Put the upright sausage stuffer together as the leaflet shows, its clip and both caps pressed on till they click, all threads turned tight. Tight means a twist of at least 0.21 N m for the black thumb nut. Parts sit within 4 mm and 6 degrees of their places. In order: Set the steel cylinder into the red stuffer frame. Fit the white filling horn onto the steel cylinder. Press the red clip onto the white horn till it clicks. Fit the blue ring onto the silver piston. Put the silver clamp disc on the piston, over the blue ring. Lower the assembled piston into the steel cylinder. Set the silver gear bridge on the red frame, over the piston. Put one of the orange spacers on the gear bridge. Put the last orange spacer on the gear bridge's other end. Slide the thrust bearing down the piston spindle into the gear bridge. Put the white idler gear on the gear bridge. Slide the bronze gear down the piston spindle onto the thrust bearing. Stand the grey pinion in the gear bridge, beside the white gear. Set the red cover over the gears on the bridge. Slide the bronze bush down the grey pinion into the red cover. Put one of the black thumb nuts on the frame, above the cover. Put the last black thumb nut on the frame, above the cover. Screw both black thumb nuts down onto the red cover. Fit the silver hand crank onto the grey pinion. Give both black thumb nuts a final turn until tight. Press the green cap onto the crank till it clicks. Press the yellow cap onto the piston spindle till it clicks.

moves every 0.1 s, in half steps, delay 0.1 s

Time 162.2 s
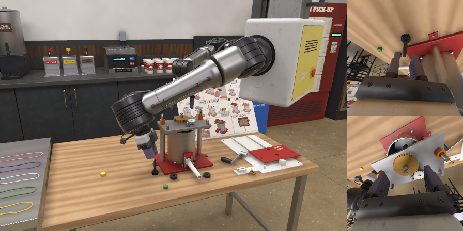C519 R509590540499600499599501512082e557529605 L478637507534594491525500597026e470563437

L509542499501500502491
L506532499500500500500
L502520499
L502510499
hold
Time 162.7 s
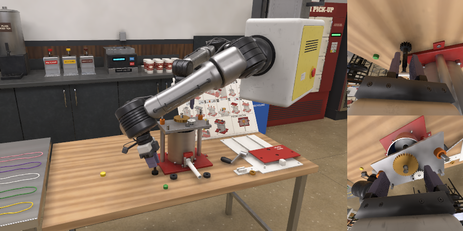C519 R509590540499600499599501512082e557529605 L480646507534594491525500597017e472566438

hold
L500500500500500500483
hold
hold
hold
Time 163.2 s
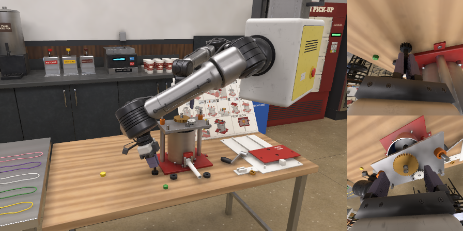C519 R509590540499600499599501512082e557529605 L480646507534594491525500597010e472566438

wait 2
R499492514 L498494501
R501484534 L497486499
R503476568500502500500 L496466500501502502500
R505474595 L494448494501506502500e486468485
R504478614 L492428479501518502500
